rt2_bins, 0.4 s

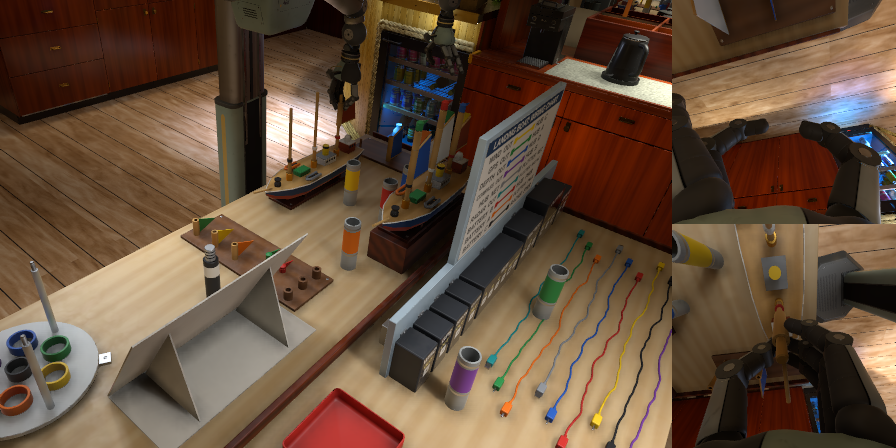R 425 -123 1077, -6 -4 -100, -99 15 5, 0, tips 0 -11 144, 23 9 146, 0 6 146, -23 6 146. L 582 293 1141, 0 0 -100, -90 43 0, 32, tips 0 26 129, 23 -103 129, 0 -24 131, -23 -103 129. Base. Camera 1202 -1549 1726, -39 72 -57, 85 52 7

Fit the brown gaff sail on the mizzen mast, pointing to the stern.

0 129 128 103 125 128 128 255 128 128 128 128 128 128 128 129 128 128 128 128 128 128 128 128 128 128 191 128 128 128 128 128 128 128 128 128 128 128 128 128 128 128
